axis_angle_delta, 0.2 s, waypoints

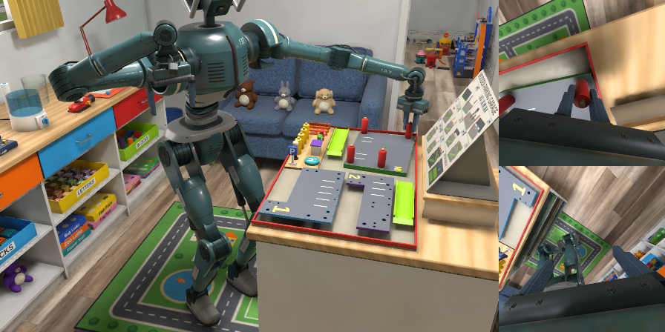R 239 -312 347, 0 -1 -100, -19 -98 1, 110. L 489 608 72, 1 0 -100, 100 -1 1, 26. Base. Camera 1329 -993 800, -67 59 -46, 68 74 -3

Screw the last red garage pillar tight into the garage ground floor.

right position: -0.1 0.1 0.0; rotation: 0.25 -0.93 0.25 0.5
left position: 0.0 -0.1 0.0; rotation: 0.02 -0.02 -1.00 28.0; gripper: 1.8
base: 0.0 0.0 0.0
